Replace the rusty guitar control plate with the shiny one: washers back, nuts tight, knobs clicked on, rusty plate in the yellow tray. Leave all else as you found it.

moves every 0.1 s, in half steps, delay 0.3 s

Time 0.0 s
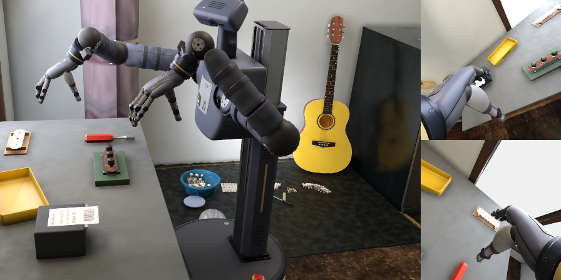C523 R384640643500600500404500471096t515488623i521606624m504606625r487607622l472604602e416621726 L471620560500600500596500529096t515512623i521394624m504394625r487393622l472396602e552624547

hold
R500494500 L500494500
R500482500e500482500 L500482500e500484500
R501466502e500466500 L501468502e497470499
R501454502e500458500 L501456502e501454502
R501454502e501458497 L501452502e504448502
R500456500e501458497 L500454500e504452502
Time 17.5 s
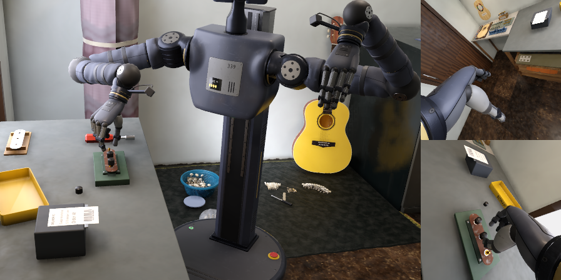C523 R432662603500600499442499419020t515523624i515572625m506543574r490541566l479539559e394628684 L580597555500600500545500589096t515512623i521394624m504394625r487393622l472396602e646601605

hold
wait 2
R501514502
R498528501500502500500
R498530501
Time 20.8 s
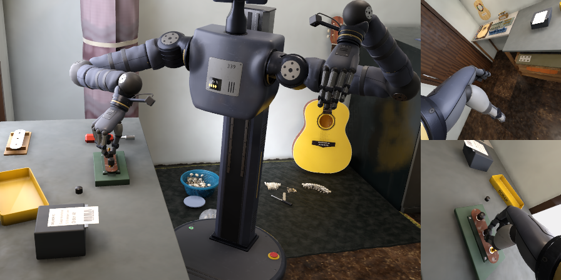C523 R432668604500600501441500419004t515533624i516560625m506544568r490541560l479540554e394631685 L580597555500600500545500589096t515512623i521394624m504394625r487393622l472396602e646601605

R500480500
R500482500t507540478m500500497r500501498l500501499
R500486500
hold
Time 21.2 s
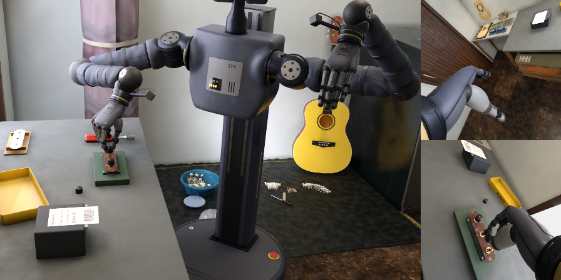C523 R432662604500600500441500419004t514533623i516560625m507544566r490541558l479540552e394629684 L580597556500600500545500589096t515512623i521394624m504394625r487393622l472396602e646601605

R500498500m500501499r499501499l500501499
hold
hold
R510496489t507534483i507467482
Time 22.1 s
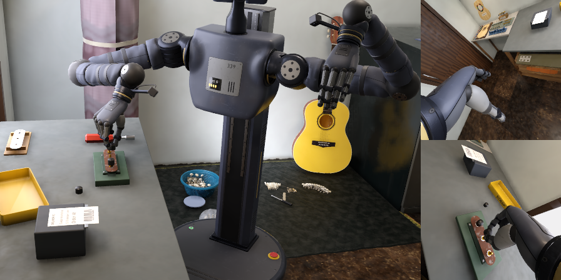C523 R435659600500600500441500419005t515533624i516561625m507545563r490543556l478542551e394628679 L580597556500600500545500589096t515512623i521394624m504394625r487393622l472396602e646601605

R559506432t502517495i501483494e545512417
R557520436t502516495i503484495e545512429
R545544448
R530566465t502515495i502485495
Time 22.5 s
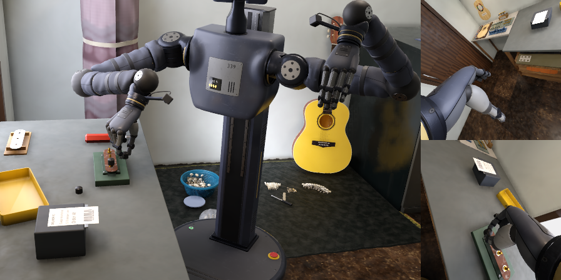C523 R448660585500600500441500419006t515532624i515561625m507545563r490543556l478542551e402631659 L580597555500600500545500589096t515512623i521394624m504394625r487393622l472396602e646601605

R514570482
R506560494
R502542499
R500526500t502514496
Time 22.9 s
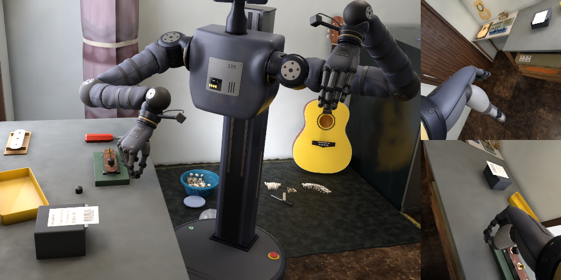C523 R456671575500600501441500419006t515532624i515561625m507545563r490543556l478542551e411636648 L580597555500600500545500589096t515512623i521394624m504394625r487393622l472396602e646601605

R500514500
R500508500
hold
hold
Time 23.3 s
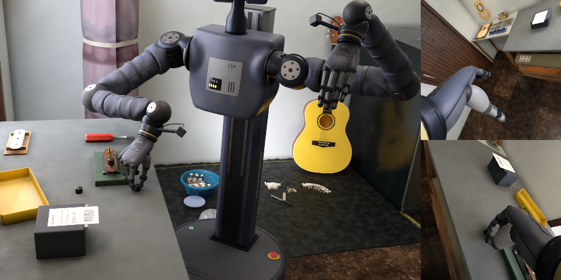C523 R457679574500600500441500419006t515532624i515561625m507545563r490543556l478542551e413641649 L580597555500600500545500589096t515512623i521394624m504394625r487393622l472396602e646601605

Rt501511497i502489496
Rt500504499i500496499
Rt500499500i500501500
Rt500498500i500502500
Rt500497500i500503500
Rt500496500i500504500
Rt500492500i499508500m500499505r500498504l501498503
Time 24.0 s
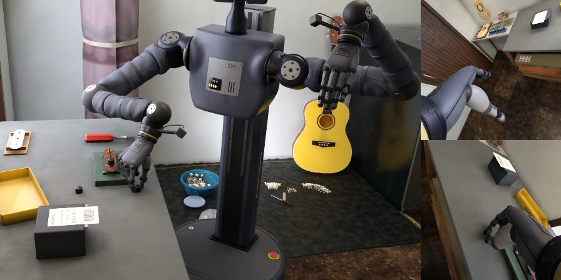C523 R457680574500600500441500419008t515531624i515562625m507545563r490543556l478542551e413641650 L580597556500600500545500589096t515512623i521394624m504394625r487393622l472396602e646601605

Rt500494500i499508500m500499504r500499504l500499503
Ri500507500m500500506r500498507l500499504
Ri500502500m500500506l500499502
R500498500m500500506r500500504l501497504
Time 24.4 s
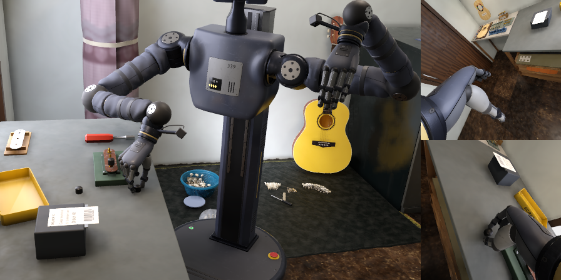C523 R457680574500600500441500419017t515524624i515568625m507544565r490542558l478541552e413641650 L580597556500600500545500589096t515512623i521394624m504394625r487393622l472396602e646601605

R500490500i500499500m500500505r500500502l501498503
R500482500r500500502l501499503
R501476502r500500502e495484496
R499468503r500500502e494480494
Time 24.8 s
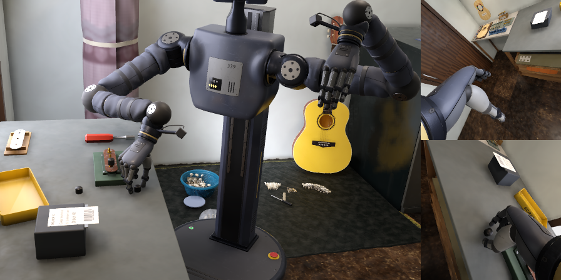C523 R457679574500600500441500419021t515522624i515572625m507544572r490541563l478539557e413641649 L580597556500600500545500589096t515512623i521394624m504394625r487393622l472396602e646601605

R493452504l500501501e491474494
R486438511
R463440531
R438450548
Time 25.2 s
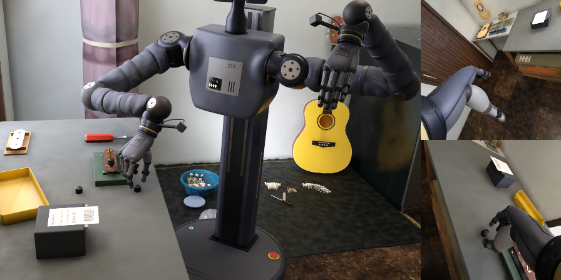C523 R457674575500600500441500419021t515522624i515572625m507544574r490541566l479538559e412638649 L580597555500600500545500589096t515512623i521394624m504394625r487393622l472396602e646601605

R424472560
R423494562
R439506550
R461508532
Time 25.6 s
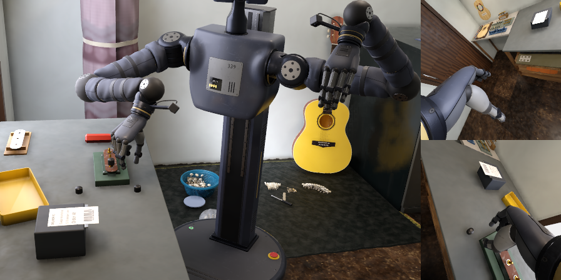C523 R447661582500600500441500419021t515522624i515572625m507544574r490541566l478539559e402632659 L580597555500600500545500589096t515512623i521394624m504394625r487393622l472396602e646601605

R481506514e488490526
R493502504
hold
hold
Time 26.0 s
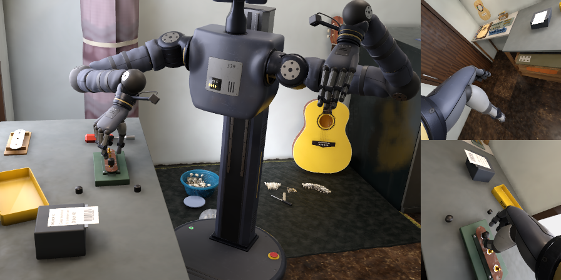C523 R436662592500600500441500419021t515522624i515572625m507544574r490541566l478539559e397631671 L580597556500600500545500589096t515512623i521394624m504394625r487393622l472396602e646601605

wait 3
R500516500
R498528501500502500500
R498528501
R499520498
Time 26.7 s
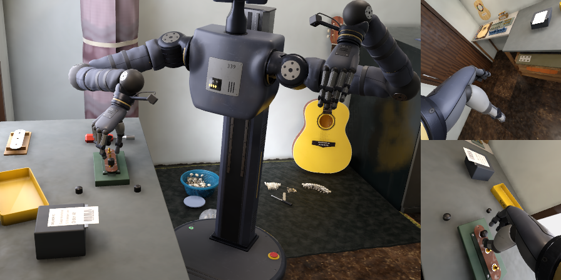C523 R435662592500600500441500419021t515522624i515572625m507544574r490541566l478539559e397630672 L580597556500600500545500589096t515512623i521394624m504394625r487393622l472396602e646601605

R500512500
hold
hold
hold
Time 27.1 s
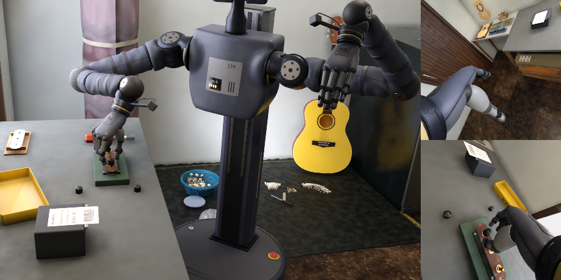C523 R435668592500600500440500420021t515522624i515572625m507544574r490541566l478539559e397633673 L580597556500600500545500589096t515512623i521394624m504394625r487393622l472396602e646601605

Rt500505500i500495500
hold
Ri500495500
Rt500504500i500495500
Rt500504500i500495500
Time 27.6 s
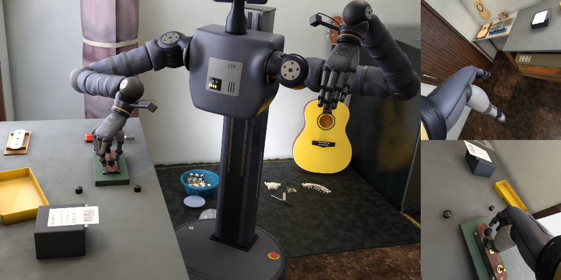C523 R434668592500600500440500420018t515524624i515570625m507544574r490541566l478539559e397633673 L580597556500600500545500589096t515512623i521394624m504394625r487393622l472396602e646601605

Rt500504500i500495500
Rt500504500i501495500
Rt500499500i501495500
Rt500507498i501492498
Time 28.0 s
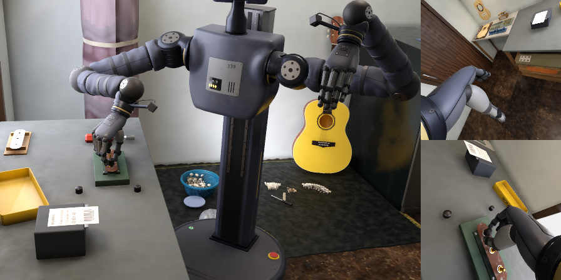C523 R434668592500600500440500420009t515529624i515563625m507544574r490541566l478539559e397632673 L580597556500600500545500589096t515512623i521394624m504394625r487393622l472396602e646601605

Rt503525491i504476490m500500497r500500497l501500498
Rt505539481i507464479
Rt506543477i509461475m500500497r500500497l501500497
R502496499t506543477i509460475m500500497r500500497
R502490499m500500497l501500498
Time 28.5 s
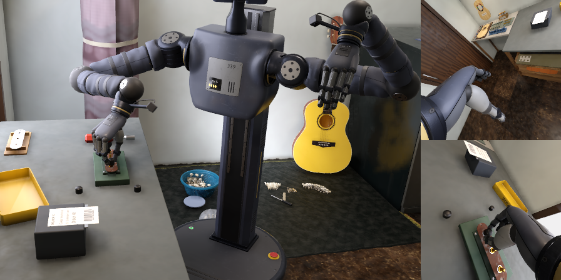C523 R434668592500600500440500420006t515531624i516560625m507544572r490541564l479539558e397633673 L580597555500600500545500589096t515512623i521394624m504394625r487393622l472396602e646601605

R502484499m500500497r500500497l500500498
R502480499m500500497r500500497l500500498
R502474499
R500476500t509542477m500500497r500501497l500501498
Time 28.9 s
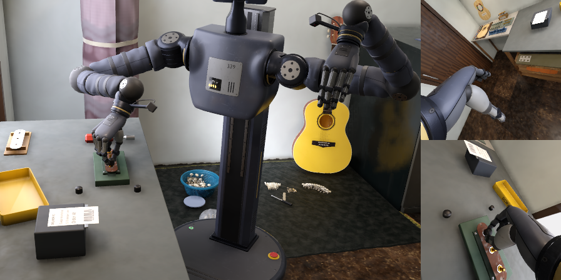C523 R434668592500600501440501420005t514532624i516559625m507544569r490540561l479539555e397632673 L580597555500600500545500589096t515512623i521394624m504394625r487393622l472396602e646601605

R500482500t508539480i508463478m500500497l500501498
R500482500t507532486i506469484r500501497l500501498
R501484502t506524490i505476489m500500497l500501498
Rt505520493i503481492r500501498
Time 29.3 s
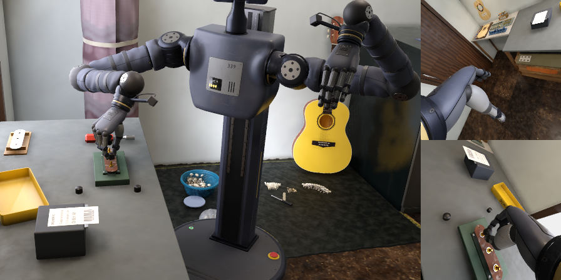C523 R434662592500600500440500420004t514533624i516559625m507544565r490541558l479540553e397630672 L580597555500600500545500589096t515512623i521394624m504394625r487393622l472396602e646601605

Rm500501498l500501499
Rr500501499
hold
R505502492t501517495i503485495r500501500
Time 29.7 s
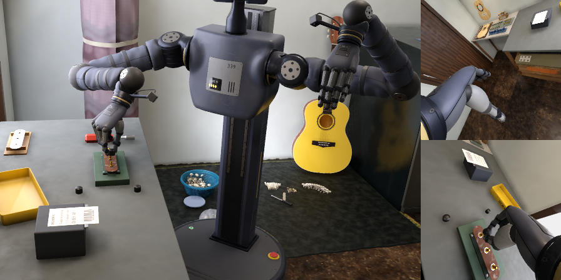C523 R435660592500600500440500420005t517532624i516560625m507544563r490542556l478541551e397630671 L580597556500600500545500589096t515512623i521394624m504394625r487393622l472396602e646601605

R516506480t500514496i502487496
R529510460t500513497i502490497
R544514439t500511497i501490497
R556518427i501491497e542508420
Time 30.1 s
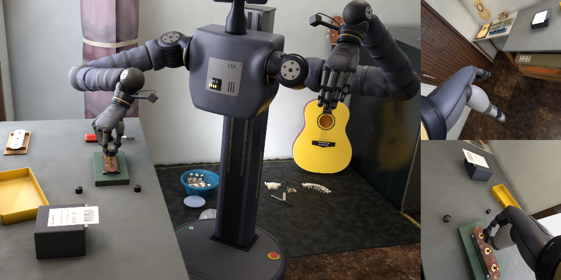C523 R435661591500600500440500420007t517531624i516559625m507545562r490543556l478542551e397630671 L580597556500600500545500589096t515512623i521394624m504394625r487393622l472396602e646601605

R561518424t501510497i501492497
R559522425t501511497i502490497
R556532427t501512496i502488496
R544544442t501513496i502487496
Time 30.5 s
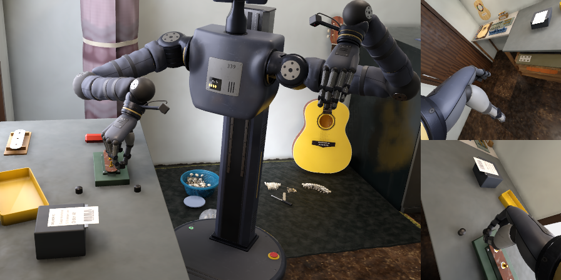C523 R446664577500600501440500420007t516531624i515560625m507545562r490543556l478542551e404632657 L580597555500600500545500589096t515512623i521394624m504394625r487393622l472396602e646601605

R527554464t501514495i502486495
R514550484t501515495i503484494
R504534495t500513496i502486495
R500518500t500512497i502488497
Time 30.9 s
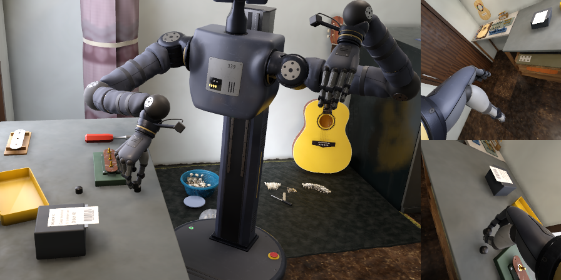C523 R457673563500600501440500420006t516532624i515561625m507545562r490543556l478542551e416636642 L580597555500600500545500589096t515512623i521394624m504394625r487393622l472396602e646601605

R499510503t500507498i501493498
R498506501m499500501l501500501
Rr499500501
Ri501493498m500499502
